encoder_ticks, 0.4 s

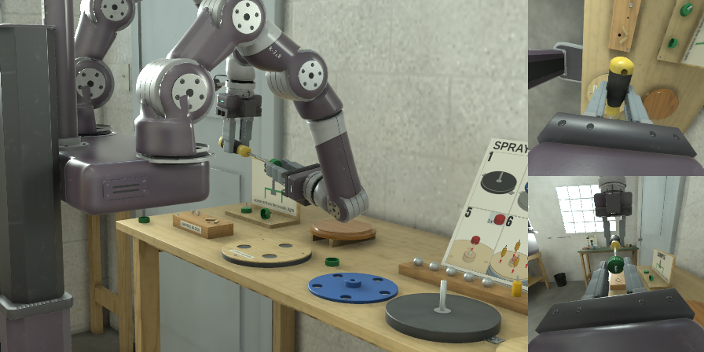R joints 5 41 72 47 -92 -101 -168, 417 -2 201, 0 99 17, 99 -2 13, 29. L joints -9 20 13 110 -10 39 -73, 415 156 230, -1 11 -99, 100 1 -1, 33. Torso joints 821. Base. Camera -526 -1237 447, 58 80 -17, 81 -59 1
2107,2518,2870,2587,1004,898,133,29,1945,2275,2192,3305,1938,2489,1216,33,821,0,0,2048

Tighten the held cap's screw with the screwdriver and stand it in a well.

2106,2520,2868,2586,1003,898,136,19,1941,2276,2191,3304,1941,2491,1217,0,821,0,0,2048
